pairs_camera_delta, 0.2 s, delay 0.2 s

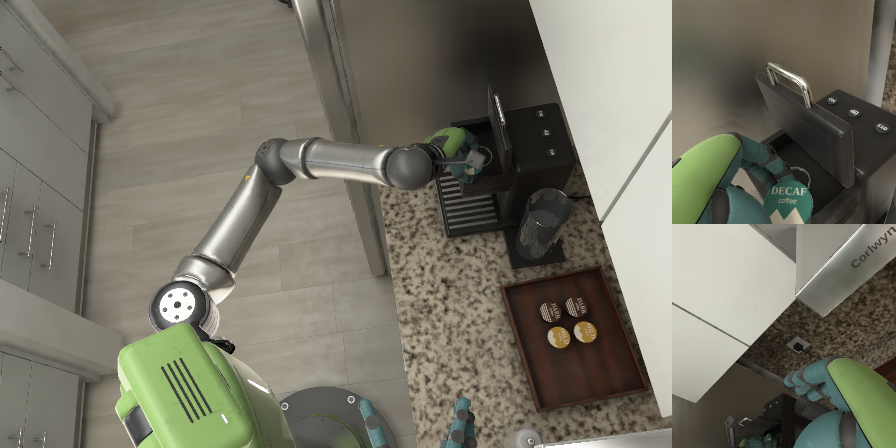R 94 221 697, -2 -89 45, 100 1 6, 96, tips 15 -12 123, 21 106 124, 4 106 125, -13 107 122, -28 104 102. L 257 -111 1118, 54 39 75, -19 92 -34, 32, tips 15 -21 124, 24 -69 125, 6 -69 125, -10 -43 56, -22 -42 51. Camera 2213, -15 -40 -91

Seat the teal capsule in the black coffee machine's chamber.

R: position x=+0 y=+0 z=+0 | L: position x=+9 y=-49 z=+28 rotation rx=-1.8 ry=-4.8 rz=+0.4 grip=-15 thumb thumb_x=+1 thumb_y=-12 thumb_z=-2 index index_x=-1 index_y=+7 index_z=-1 middle middle_x=+0 middle_y=+5 middle_z=-1 ring ring_x=+0 ring_y=+0 ring_z=+0 little little_x=+1 little_y=+0 little_z=+0
